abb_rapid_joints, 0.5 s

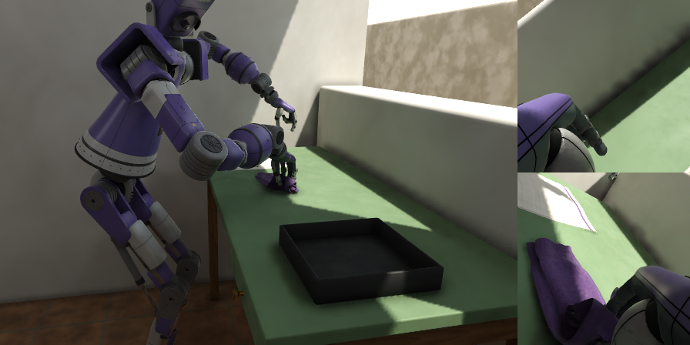R joints 66 34 -66 108 52 -51 -2, 435 27 828, 5 10 -99, 41 91 12, 12, tips 17 40 121, 21 65 124, 4 69 124, -13 68 121. L joints 26 108 -30 113 58 -27 59, 440 464 941, 3 1 -100, -98 -21 -3, 23, tips 15 -20 124, 15 -73 125, 6 -43 74, -10 -41 66. Torso joints 439. Base. Camera 461 -1277 1230, -8 96 -27, 100 8 1
T_ROB_R: MoveAbsJ [66.0,33.8,-66.0,108.3,52.1,-51.4,-2.4], vmax, fine, tool0;
T_ROB_R: g_MoveTo 12.0;
T_ROB_R: Set_thumb [16.5,39.8,120.6];
T_ROB_R: Set_index [21.0,65.0,124.2];
T_ROB_R: Set_middle [3.9,68.6,124.1];
T_ROB_R: Set_ring [-12.8,68.0,121.2];
T_ROB_L: MoveAbsJ [26.3,107.9,-30.1,112.9,57.5,-27.3,58.5], vmax, fine, tool0;
T_ROB_L: g_MoveTo 23.1;
T_ROB_L: Set_thumb [14.7,-20.1,124.3];
T_ROB_L: Set_index [15.0,-73.1,125.3];
T_ROB_L: Set_middle [6.5,-43.4,74.3];
T_ROB_L: Set_ring [-9.9,-40.5,66.1];
Set_torso [438.8];
Set_base [0.0,0.0,0.0];

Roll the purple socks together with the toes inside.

T_ROB_R: MoveAbsJ [68.2,31.5,-66.9,106.9,52.2,-56.3,-0.9], vmax, fine, tool0;
T_ROB_R: g_MoveTo 0.0;
T_ROB_R: Set_thumb [17.0,49.2,117.9];
T_ROB_R: Set_index [20.7,54.5,121.8];
T_ROB_R: Set_middle [3.9,63.6,123.7];
T_ROB_R: Set_ring [-12.9,63.0,121.3];
T_ROB_L: Set_thumb [14.8,-20.0,124.3];
T_ROB_L: Set_index [14.9,-73.1,125.3];
T_ROB_L: Set_middle [6.2,-43.6,74.0];
T_ROB_L: Set_ring [-9.9,-40.5,66.2];
Set_base [0.1,0.0,0.0];
